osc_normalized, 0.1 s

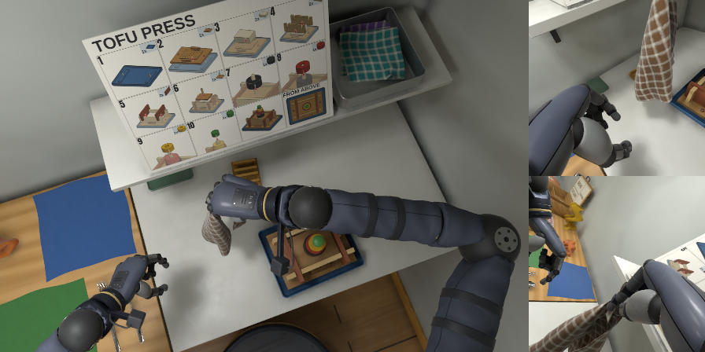R 541 -63 392, 22 30 -93, 55 75 37, 0, tips 6 45 124, 18 44 123, 6 46 62, -10 43 56, -22 42 51. L 484 103 245, -17 -41 -90, -93 37 1, 20, tips 15 -22 124, 15 -71 125, 6 -43 74, -10 -40 66, -22 -39 59. Base. Camera 350 -78 1180, 27 -12 -96, -38 -92 1

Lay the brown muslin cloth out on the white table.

[0.003, 0.001, 0.000, -0.003, 0.000, 0.046, 1.00, 0.000, 0.000, 0.000, 0.000, 0.000, 0.000, 0.000, 0.000, 0.000, 0.000, 0.000, 0.000, 0.000, 0.000, 0.000, 0.019, -0.021, -0.014, -0.030, 0.015, -0.012, 0.55, 0.000, 0.000, 0.000, 0.000, 0.000, 0.000, 0.000, 0.000, 0.000, 0.000, 0.000, 0.000, 0.000, 0.000, 0.000, 0.000, 0.000, 0.000]
